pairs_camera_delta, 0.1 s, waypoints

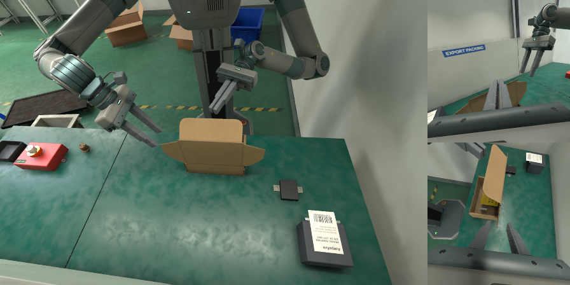R -188 -19 623, 54 54 65, -11 81 -58, 46. L 3 -106 602, -52 79 -32, -84 -39 38, 4. Base. Camera 1521, -8 -58 -81

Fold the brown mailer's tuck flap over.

R: position x=-1 y=+0 z=+0 | L: position x=-18 y=-27 z=-55 rotation rx=+4.6 ry=+11.4 rz=+2.5 grip=+8 | base forward=+1 left=+0 turn_left=+0.0
